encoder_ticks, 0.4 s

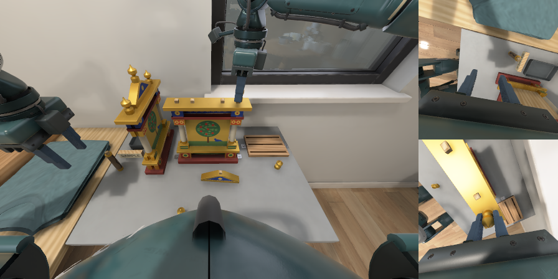R joints 119 23 -102 83 -64 93 -16, 483 -87 294, 0 1 -100, 96 -28 0, 23. L joints 116 81 -96 128 -74 103 -41, 317 328 230, 0 0 -100, 100 1 0, 48. Torso joints 303. Base. Head 0 46. Camera 110 0 492, 70 0 -72, 0 -100 0
3401,2310,888,2992,1323,3105,1868,23,3365,2975,961,3506,1204,3222,1583,48,303,0,0,2048,2047,2568

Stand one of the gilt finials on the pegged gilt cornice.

3391,2312,897,2995,1313,3107,1805,13,3365,2975,961,3506,1204,3222,1583,48,303,0,0,2048,2047,2568
